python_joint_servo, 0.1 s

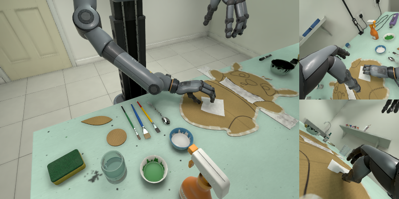R joints 44 23 -72 53 -142 -24 -162, 598 91 44, 45 54 -71, 45 55 70, 46, tips 17 16 124, 26 78 125, 6 78 124, -15 78 121. L joints 66 62 -53 110 -123 80 -120, 554 96 330, 0 0 -100, -100 0 0, 96, tips 17 13 122, 29 -106 123, 6 -107 125, -18 -107 121. Torso joints 713. Camera 940 -338 508, -65 31 -69, 43 90 0
right.servo_j([0.761, 0.405, -1.262, 0.922, -2.487, -0.423, -2.819])
right.gripper.move(0.046)
right.move_thumb(0.017, 0.016, 0.124)
right.move_index(0.026, 0.078, 0.125)
right.move_middle(0.006, 0.078, 0.124)
right.move_ring(-0.015, 0.078, 0.121)
left.servo_j([1.153, 1.086, -0.923, 1.922, -2.141, 1.398, -2.087])
left.gripper.move(0.096)
left.move_thumb(0.017, 0.013, 0.122)
left.move_index(0.029, -0.106, 0.123)
left.move_middle(0.006, -0.107, 0.125)
left.move_ring(-0.018, -0.107, 0.121)
torso.move(0.713)

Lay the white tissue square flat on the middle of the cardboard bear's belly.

right.servo_j([0.723, 0.491, -1.246, 1.050, -2.461, -0.396, -2.862])
right.move_index(0.026, 0.077, 0.125)
